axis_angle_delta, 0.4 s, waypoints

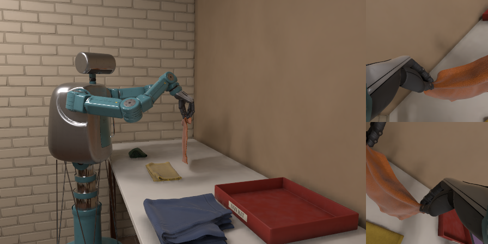R 598 -98 318, 0 0 -100, 99 17 0, 1, tips 14 36 125, 21 51 126, 5 53 125. L 597 128 312, 0 0 -100, -97 -26 0, 0, tips 13 -38 125, 21 -51 126, 5 -53 126. Base. Camera 651 -1738 520, -4 99 -14, 100 4 1

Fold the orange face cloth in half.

right position: 0.0 0.0 0.0; gripper: 0.0; thumb: 0.5 3.2 -1.5; index: -0.2 -2.2 -1.1; middle: -0.1 -0.9 -0.4
left position: 0.0 0.0 0.0; thumb: 0.6 -3.4 -1.7; index: -0.1 2.0 -1.0; middle: 0.0 1.1 -0.6
base: 0.0 0.0 0.0
